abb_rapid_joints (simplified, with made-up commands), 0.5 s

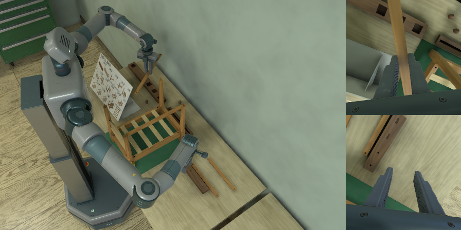R joints 70 64 -84 107 -101 82 91, 543 -404 1001, -1 0 -100, -73 -68 1, 42. L joints 79 58 -88 119 -99 87 -68, 519 305 1060, 0 0 -100, 78 -63 0, 19. Torso joints 874. Base. Camera 233 -1068 2448, 19 57 -80, 95 -30 2
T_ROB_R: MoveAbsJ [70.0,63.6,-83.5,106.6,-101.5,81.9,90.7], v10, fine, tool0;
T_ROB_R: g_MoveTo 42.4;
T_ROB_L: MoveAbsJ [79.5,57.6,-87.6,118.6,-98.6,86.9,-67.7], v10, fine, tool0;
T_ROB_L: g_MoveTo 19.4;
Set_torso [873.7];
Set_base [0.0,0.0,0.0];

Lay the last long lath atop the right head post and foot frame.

T_ROB_R: MoveAbsJ [63.0,60.3,-82.7,85.9,-102.3,72.9,99.1], v300, fine, tool0;
T_ROB_L: MoveAbsJ [85.6,48.3,-84.6,124.9,-91.1,93.3,-77.8], v200, fine, tool0;
T_ROB_L: g_MoveTo 0.2;
Set_base [0.1,-0.1,0.0];
